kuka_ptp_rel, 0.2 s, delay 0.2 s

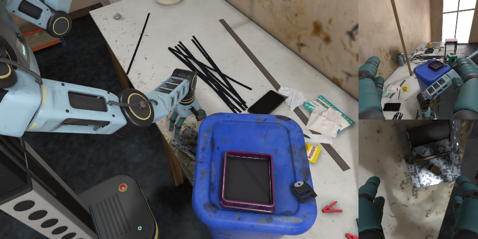R joints 42 2 -68 42 -137 66 35, 482 -56 73, 0 0 -100, -100 -10 0, 112, tips 19 -66 131, 19 66 131, -19 66 131, -19 -66 131. L joints 22 19 18 131 -82 86 -119, 409 139 656, 31 -95 -7, -95 -30 -12, 112, tips 19 66 131, 19 -66 131, -19 -66 131, -19 66 131. Torso joints 863. Camera 227 -619 886, 22 58 -79, 88 -46 -8

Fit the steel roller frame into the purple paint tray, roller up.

R: PTP_REL {A1 -1.00, A2 -0.01, A3 -0.72, A4 -3.36, A5 0.28, A6 -3.60, A7 -4.15}
L: PTP_REL {A1 0.01, A2 0.01, A3 0.01, A4 -0.09, A5 0.02, A6 0.01, A7 -0.05}
